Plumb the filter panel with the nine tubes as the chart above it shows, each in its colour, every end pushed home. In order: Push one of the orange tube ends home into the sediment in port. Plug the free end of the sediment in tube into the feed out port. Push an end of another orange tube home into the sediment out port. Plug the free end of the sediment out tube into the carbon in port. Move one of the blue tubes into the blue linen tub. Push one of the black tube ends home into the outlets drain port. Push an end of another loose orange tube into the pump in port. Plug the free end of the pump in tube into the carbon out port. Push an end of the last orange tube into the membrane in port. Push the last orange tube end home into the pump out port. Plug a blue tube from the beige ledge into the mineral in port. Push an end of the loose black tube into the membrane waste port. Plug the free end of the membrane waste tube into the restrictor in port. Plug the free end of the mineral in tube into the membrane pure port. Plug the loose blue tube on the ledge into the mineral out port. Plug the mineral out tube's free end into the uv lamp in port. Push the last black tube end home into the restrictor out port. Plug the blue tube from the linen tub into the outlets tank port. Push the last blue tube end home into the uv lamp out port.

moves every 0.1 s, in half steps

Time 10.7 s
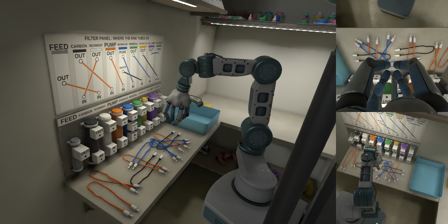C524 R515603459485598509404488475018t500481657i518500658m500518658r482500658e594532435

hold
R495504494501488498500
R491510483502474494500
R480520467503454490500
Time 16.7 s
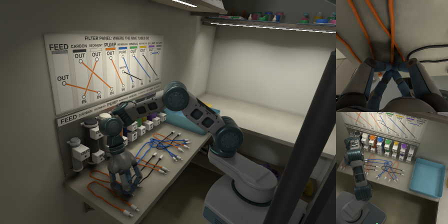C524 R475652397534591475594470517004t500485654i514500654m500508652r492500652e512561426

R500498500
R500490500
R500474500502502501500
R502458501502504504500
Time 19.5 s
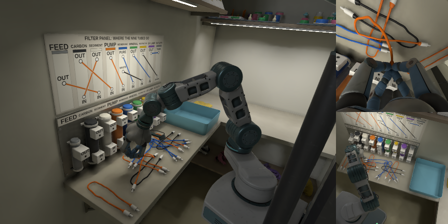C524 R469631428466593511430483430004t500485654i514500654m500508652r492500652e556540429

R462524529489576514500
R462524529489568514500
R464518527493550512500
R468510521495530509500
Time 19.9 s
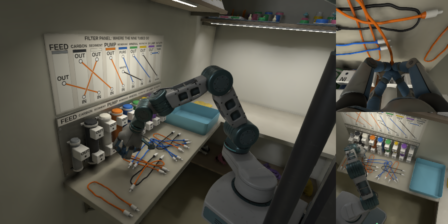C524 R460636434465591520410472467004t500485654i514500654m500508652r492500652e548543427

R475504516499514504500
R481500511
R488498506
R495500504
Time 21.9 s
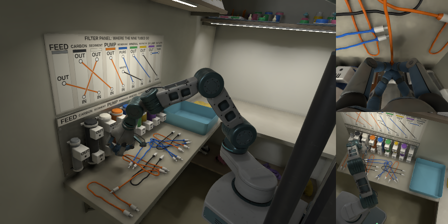C524 R453636438465592519409472469004t500485654i514500654m500508652r493500652e541547428

R495500504507500513500
R494502505515500527500e526502490
R495500504518500532500e531502483
R496496502518502532500
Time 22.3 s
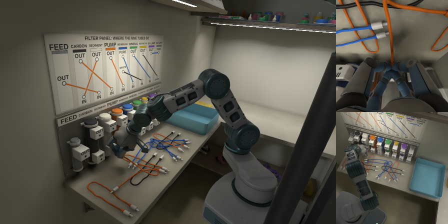C524 R453636438451583528415461466004t500485654i514500654m500508652r493500652e545547426

R495498504520502533500
R494498505520500533500
R492498507519500535500
R491498508519502535500
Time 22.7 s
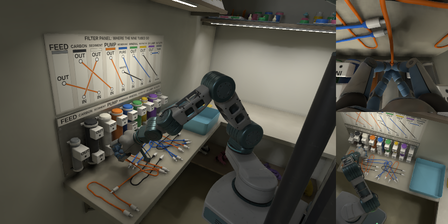C524 R454636438435566537425448460005t500485654i514500654m500508652r493500652e548548421

R491498508520502536500
R490498510520500533500
R483496515511500521500
R476494522504500508500
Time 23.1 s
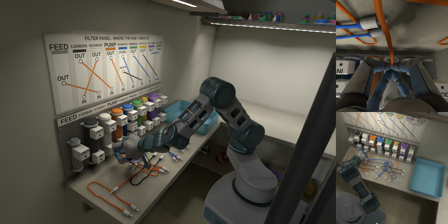C524 R454636438426552542433441455005t500484654i514500654m500508652r493500652e547552416

R472492524498502499500
R472494524496502495500
R476496522495502494500
R482496516495502494500
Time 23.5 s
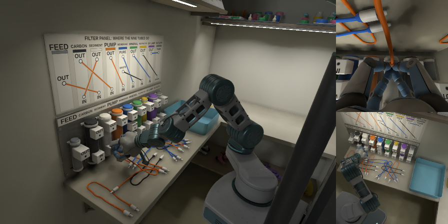C524 R452635439430559540429444457005t500484654i514500654m500508652r493500652e547550419

hold
hold
hold
R490500513
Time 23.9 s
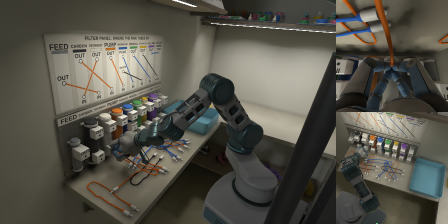C524 R451635439430560540428444458005t500484654i514500654m500508651r493500652e547549419

R494500508502500501500
R499500504500500500500
R503500500t500530478i457500460m500464466r536500465
R507500498500502500500t500523486i465500473m500473478r528500477
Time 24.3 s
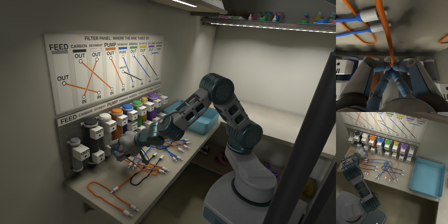C524 R452635439430559540429444458005t500484654i514500655m500508651r493500652e547549419

R508498496t500508497i487500493m500494497r506500496
R513490493t500496503i505500502m500511505r488500505
R519484489500498497500t500494503i508500502m500513505r486500505
R524480486502494494500t500493503i509500503
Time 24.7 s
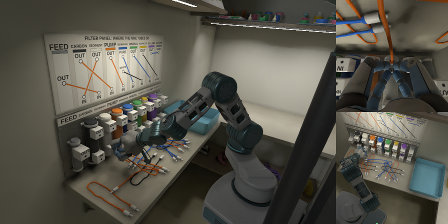C524 R454633437430560539428445457019t500480657i519500656m500518656r482500656e549547419

R524478483507490488500t500497501i504500502m500505502r496500502
R522486479514478475500t500509496i487500495m500488495r512500495
R519494472519464466500t500504500i496500500m500498501r502500501
R515502468518458461500t500512494i482500490m500483491r517500491
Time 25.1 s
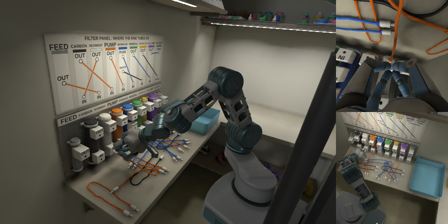C524 R459631432436569533430464438012t500484656i514500655m500515655r486500655e554543420

R509506462514456460500t500498502i504500503m500504503r495500503
R502510456508460463500i505500503
R500512452502466468500r493500504
R496512449498468470500
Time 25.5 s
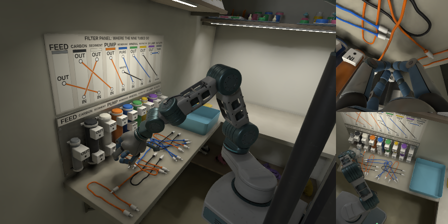C524 R460633422448583520444484419016t500482657i517500657m500517657r483500657e553541422

R496512449495468471500
R496512449494468472500
R496512449491468475500
R496514449490466477500
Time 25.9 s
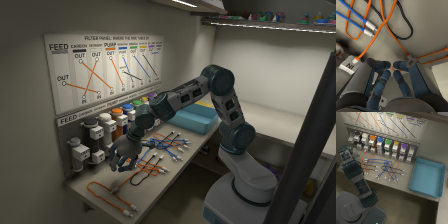C524 R460636411462592505462489408016t500482657i518500658m500518657r482500658e547542422

R498514450490464477500e466520504
R499514456492458478500
R498512463492450481500
R498512470491442485500
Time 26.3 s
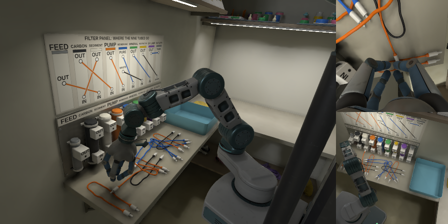C524 R460639401477597490493488401017t500482657i518500658m500518657r482500658e539546423

R497512478491440488500
R500508487493450492500
R501506493495466496500
R500504497497484498500
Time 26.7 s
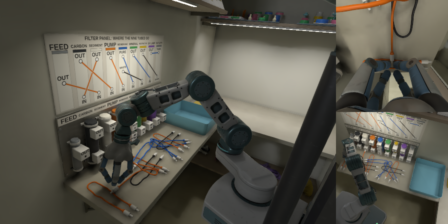C524 R460641398487597480524484404017t500482657i518500658m500518657r482500658e533549425

hold
R500500500
hold
hold
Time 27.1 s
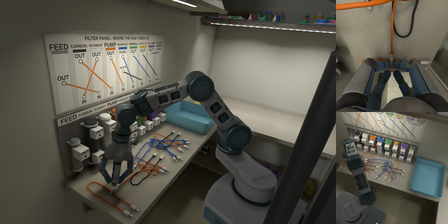C524 R460641398488597480524483404017t500482657i518500658m500518657r482500658e532550426

hold
R502506501495500504500t500497500i503500500m500503500r497500500
R502512504489500507500
R502520507483502512500
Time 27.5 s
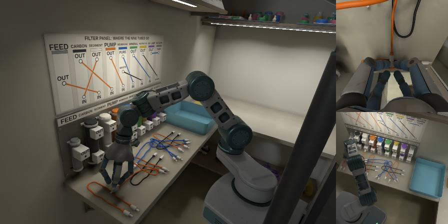C524 R460643398484595475525479405021t500480657i520500658m500520657r480500658e533550427

R504524508479504514500
R505526506478502516500
R505526506479502514500
R502528504485502509500
